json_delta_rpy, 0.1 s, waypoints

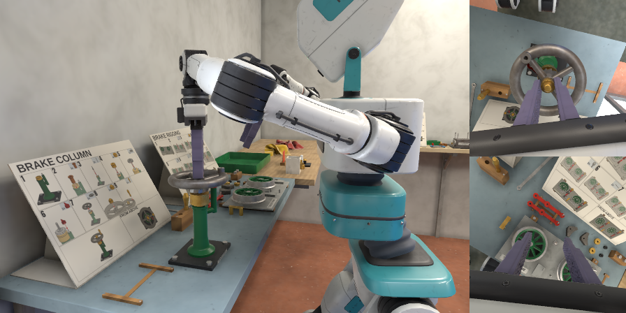R 388 -270 1059, 42 -4 -91, 30 -94 18, 60. L 447 148 1040, 0 1 -100, -22 98 1, 25. Camera 226 901 1219, 17 -97 -18, -99 -17 -1

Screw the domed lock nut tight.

{"right": {"position": {"x": 0.4, "y": -0.6, "z": -0.2}, "grip": 0.48}, "left": {"position": {"x": 0.9, "y": -3.2, "z": -0.1}, "rotation": {"roll": -0.6, "pitch": -0.3, "yaw": -4.2}, "grip": 0.00}}
